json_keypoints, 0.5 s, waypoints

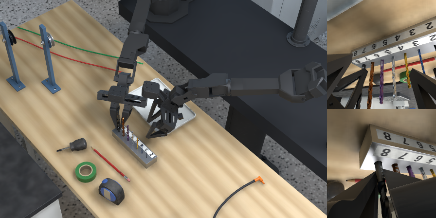R 597 -71 49, 48 37 -79, -60 80 1, 7. L 542 7 77, 51 -34 -79, 68 72 13, 66. Camera 1212 763 1383, -44 -46 -77, -75 66 3
{"right": {"points": [539.4, -114.9, 144.5, 605.4, -81.7, 49.0, 589.4, -60.1, 49.2]}, "left": {"points": [480.6, 47.0, 172.0, 571.1, 37.6, 82.7, 512.6, -24.4, 71.3]}}

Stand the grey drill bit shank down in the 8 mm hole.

{"right": {"points": [539.2, -114.9, 138.4, 607.0, -87.8, 41.3, 583.8, -56.7, 41.5]}, "left": {"points": [480.3, 47.0, 171.9, 570.9, 37.7, 82.6, 512.4, -24.2, 71.2]}}
